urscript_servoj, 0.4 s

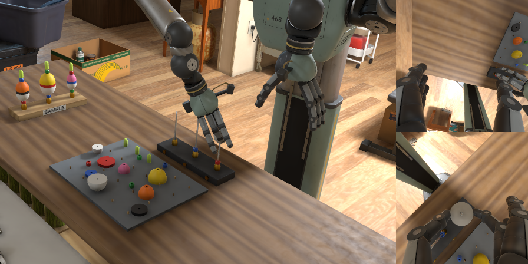R joints 92 37 -110 111 -53 19 129, 403 -54 150, -29 40 -87, 81 59 0, 39, tips 0 -30 145, 23 87 141, 0 27 147, -23 87 140. L joints 132 31 -125 104 -71 31 -112, 527 190 346, 0 0 -100, 0 -100 0, 126, tips 0 76 145, 23 -74 147, 0 -74 147, -23 -74 147. Torso joints 801. Base. Camera 1559 603 844, -75 -47 -46, -57 82 8
servoj([1.6119, 0.6498, -1.9208, 1.9404, -0.9309, 0.3274, 2.2495]) # right
rq_move(177) # right
set_thumb([0.000, -0.030, 0.145]) # right
set_index([0.023, 0.087, 0.141]) # right
set_middle([0.000, 0.027, 0.147]) # right
set_ring([-0.023, 0.087, 0.140]) # right
servoj([2.2969, 0.5355, -2.1747, 1.8120, -1.2387, 0.5451, -1.9625]) # left
rq_move(0) # left
set_thumb([0.000, 0.076, 0.145]) # left
set_index([0.023, -0.074, 0.147]) # left
set_middle([0.000, -0.074, 0.147]) # left
set_ring([-0.023, -0.074, 0.147]) # left
set_torso([0.801])
set_base([0.000, 0.000, 0.0000])

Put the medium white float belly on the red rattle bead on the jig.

servoj([1.5092, 0.6202, -1.9561, 1.8648, -0.8829, 0.2623, 2.1748]) # right
rq_move(206) # right
set_thumb([0.000, -0.026, 0.144]) # right
set_middle([0.000, 0.020, 0.145]) # right
servoj([2.2975, 0.5365, -2.1745, 1.8139, -1.2390, 0.5448, -1.9615]) # left
set_base([0.000, 0.000, 0.0002])
